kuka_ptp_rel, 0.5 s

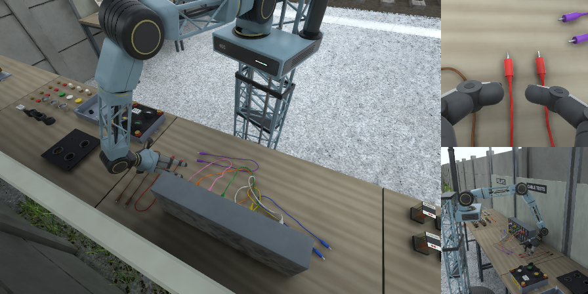R joints -3 79 -10 80 5 63 -109, 587 -66 49, -65 -7 -75, -18 98 7, 23, tips 0 -24 158, 30 125 157, 0 22 160, -30 125 157. Torso joints 821. Camera 781 546 855, -43 -46 -78, -70 71 -3

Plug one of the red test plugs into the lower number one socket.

PTP_REL {A1 0.25, A2 1.18, A3 0.03, A4 -1.69, A5 -0.08, A6 1.63, A7 -1.81}
GRIP(23.2)
SET_torso({t1 -1.3})
